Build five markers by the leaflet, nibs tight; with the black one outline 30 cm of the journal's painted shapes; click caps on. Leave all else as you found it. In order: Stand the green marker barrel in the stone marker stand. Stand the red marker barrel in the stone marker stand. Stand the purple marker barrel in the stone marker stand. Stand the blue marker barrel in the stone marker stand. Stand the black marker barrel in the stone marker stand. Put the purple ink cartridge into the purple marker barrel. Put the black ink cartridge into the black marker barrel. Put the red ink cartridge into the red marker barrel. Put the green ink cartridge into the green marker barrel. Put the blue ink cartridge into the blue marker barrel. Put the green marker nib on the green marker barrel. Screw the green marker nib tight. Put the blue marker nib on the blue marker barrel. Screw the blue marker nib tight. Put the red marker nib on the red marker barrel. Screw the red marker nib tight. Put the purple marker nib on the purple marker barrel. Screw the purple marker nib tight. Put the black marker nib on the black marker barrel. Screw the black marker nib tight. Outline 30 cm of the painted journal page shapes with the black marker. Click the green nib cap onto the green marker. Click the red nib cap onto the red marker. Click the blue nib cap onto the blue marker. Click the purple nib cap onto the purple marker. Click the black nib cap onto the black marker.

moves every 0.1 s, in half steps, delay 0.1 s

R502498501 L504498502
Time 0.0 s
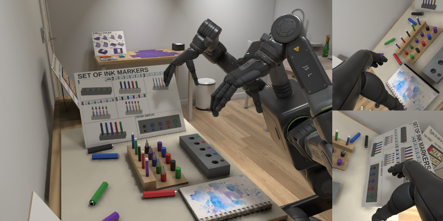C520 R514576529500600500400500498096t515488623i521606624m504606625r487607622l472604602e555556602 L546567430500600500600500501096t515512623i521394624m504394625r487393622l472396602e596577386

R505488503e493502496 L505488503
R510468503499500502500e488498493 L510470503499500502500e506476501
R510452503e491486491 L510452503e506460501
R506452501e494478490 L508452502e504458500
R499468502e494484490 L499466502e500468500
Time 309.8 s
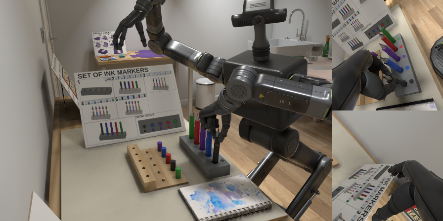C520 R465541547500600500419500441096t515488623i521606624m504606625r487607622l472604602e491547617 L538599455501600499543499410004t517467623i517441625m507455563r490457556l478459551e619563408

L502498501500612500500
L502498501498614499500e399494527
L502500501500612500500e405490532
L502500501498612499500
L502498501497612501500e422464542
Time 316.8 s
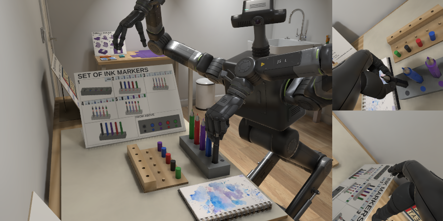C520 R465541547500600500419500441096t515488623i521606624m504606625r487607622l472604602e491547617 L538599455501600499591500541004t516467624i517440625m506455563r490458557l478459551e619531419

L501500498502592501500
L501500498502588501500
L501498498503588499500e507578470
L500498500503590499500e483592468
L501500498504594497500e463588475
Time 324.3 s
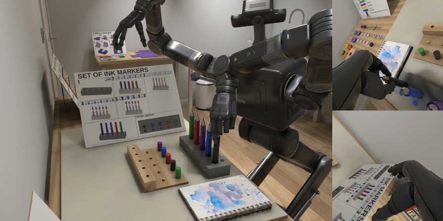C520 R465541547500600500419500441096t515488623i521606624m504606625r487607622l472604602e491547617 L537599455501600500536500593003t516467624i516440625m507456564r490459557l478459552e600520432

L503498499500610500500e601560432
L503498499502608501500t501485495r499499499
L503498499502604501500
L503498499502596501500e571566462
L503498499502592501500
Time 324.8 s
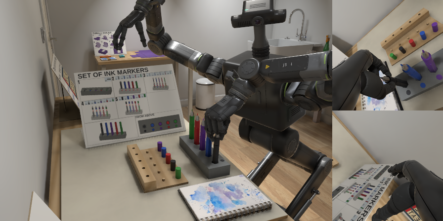C520 R465541547500600500419500441096t515488623i521606624m504606625r487607622l472604602e491547617 L538599455501600499597499526004t516467624i516440625m507455563r490458556l478458551e623535417

L501498498502588501500
L501498498503588499500e509574471
L501500498503592499500e485590469
Re500500500 L501500498503594499500e467590473
L501500498503600499500
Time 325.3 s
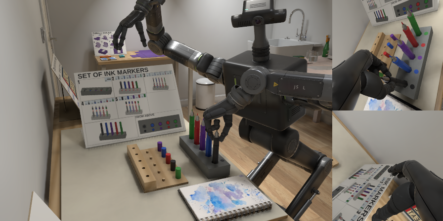C520 R465541547500600500419500441096t515488623i521606624m504606625r487607622l472604602e491547617 L538599455500600499586499450004t516467624i516440625m507455563r490458556l478458551e629552410

L502498501501606498500
L502498501500610500500
L502498501500610500500
L502500501500610500500e403508515
L502500501501612498500
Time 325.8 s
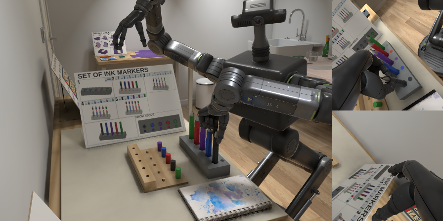C520 R465541547500600500419500441096t515488623i521606624m504606625r487607622l472604602e491547617 L538599455500600499512500401004t516467624i516440625m507455563r490458556l478458551e612563408

L502498501501610498500e401492530
L502498501498610499500e407486536
L502498501497612501500e414482540
L502498501497612501500e429462543
L500498500498610499500e444420552
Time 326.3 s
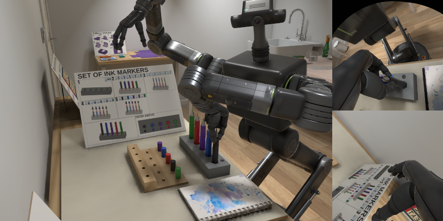C520 R465541547500600500419500441096t515488623i521606624m504606625r487607622l472604602e491547617 L538600455500600501425500434004t516467624i516440625m507455563r490458556l478458551e589562415

L501498498497610501500e459394558
L504498497497598501500e472406555
L504498497498582499500t500486496i502513496r500499500e483434543
L503498499498552499500t500494498i501506498
Lt500501500i500499500r500501500
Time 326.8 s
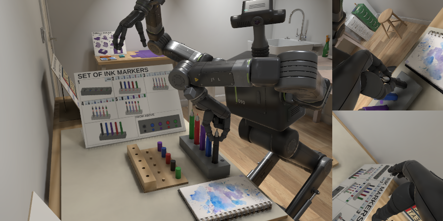C520 R465541547500600500419500441096t515488623i521606624m504606625r487607622l472604602e491547617 L538600455501600500401501510004t515466624i516440625m507455563r490457556l478458551e580542427

Lr500501500
Lt500502500i500498500
L503498499500482500500t500502500i500498500e505496498
L503498499500456500500t500502500
L503498499499428502500e519502486
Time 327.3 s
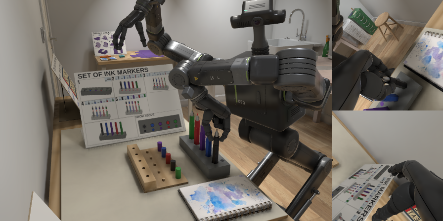C520 R465541547500600500419500441096t515488623i521606624m504606625r487607622l472604602e491547617 L537599455500600499400501507008t515470624i516437625m507455563r490458556l478458551e579541428

L503500499499406502500t500502500i499498500m500502503r500500503l500502504e532500479
L504498497502394501500m500503505r500501504l500501503
L503498499502390501500m500500506r500501507l501502506e554500468
L503498499502390501500i500499500m500500504e566514459
L503496499499390502500r500501504l500500503e575534450
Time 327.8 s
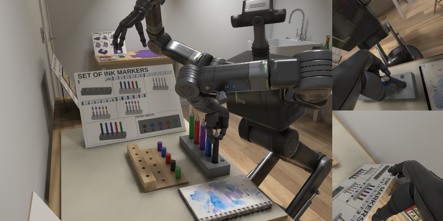C520 R465541547500600500419500441096t515488623i521606624m504606625r487607622l472604602e491547617 L537600455500600499429500430010t515472624i515435625m507457568r490459562l478460556e588541423

L503498499501390503500m500500502r500500502l500500502
L503498499501390503500m499500502r500500502l500500502e598530458
L504496500502390501500
L504498500502390501500m500500502e598500483
L502498501499390502500m500500502r500500501
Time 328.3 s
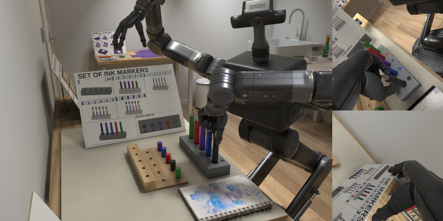C520 R465541547500600500419500441096t515488623i521606624m504606625r487607622l472604602e491548617 L538600455501600500517499401011t515472624i515434625m506457571r490460565l478461559e610547413

L502498501499390502500m500500502e586466509
L504498502499396502500m500500502
L502496501499406502500m500499502e553440529
L502496501499412502500
L504496502499420502500
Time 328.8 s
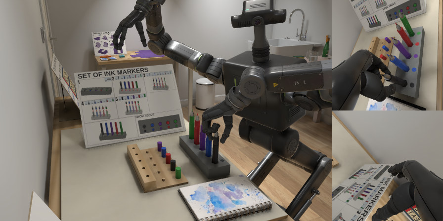C520 R465541547500600500419500441096t515488623i521606624m504606625r487607622l472604602e491547617 L538600455501600500587499452011t515472624i515434625m506457574r490460566l478461559e629538415

L504498502499426502500e503432545
L502498501499430502500e493456530
L502498501500428500500e479480514
L502498501500424500500e467494502
L500498500500416500500e447502496
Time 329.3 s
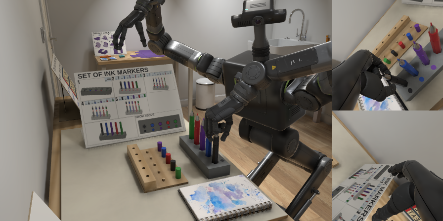C520 R465541547500600500419500441096t515488623i521606624m504606625r487607622l472604602e491547617 L538600455501600500599499514011t515472624i515434625m506456574r490460566l478461559e629525424

L500498500499406502500e422508496
L500498500499396502500e401504505
L502498501499390502500
L502498501500388500500
L504498502500388500500
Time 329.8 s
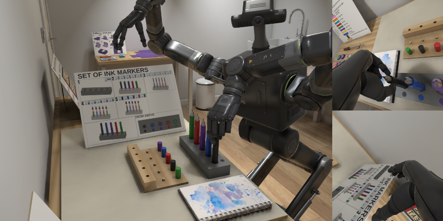C520 R465541546500600500419500441096t515488623i521606624m504606625r487607622l472604602e491547617 L538600455500600500554500584011t515472624i515434625m506456574r490460566l478461559e610524425

L504498502501388498500e410476565
L504500502501388498500
L503500499501390498500
L503500499500390500500e440504538
L503498499500394500500
